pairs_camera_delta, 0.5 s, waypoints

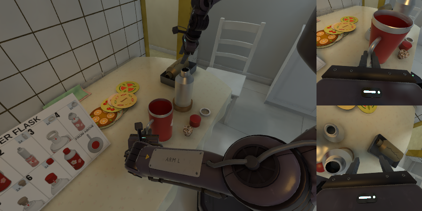R 129 -263 868, -22 46 86, -2 -88 47, 60. L -47 113 695, 7 -27 96, 100 1 -7, 11. Base. Camera 689, -4 -72 -70

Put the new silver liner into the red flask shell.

R: position x=+31 y=+40 z=-96 rotation rx=-13.5 ry=+7.9 rz=+23.4 | L: position x=+0 y=+0 z=+0 rotation rx=+0.1 ry=-0.1 rz=+0.1 grip=-11 | base forward=+0 left=+0 turn_left=+0.0
